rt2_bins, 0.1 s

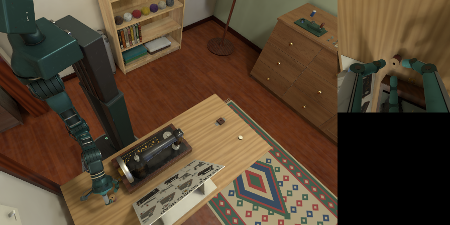R 204 367 78, 9 26 -96, -54 -80 -27, 44, tips 0 -30 152, 27 15 152, -26 15 152. Base. Camera 183 686 1113, -44 -33 -84, -64 77 3

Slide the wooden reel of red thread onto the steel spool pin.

0 129 129 126 120 132 128 178 128 128 128 128 128 128 128 128 128 128 128 128
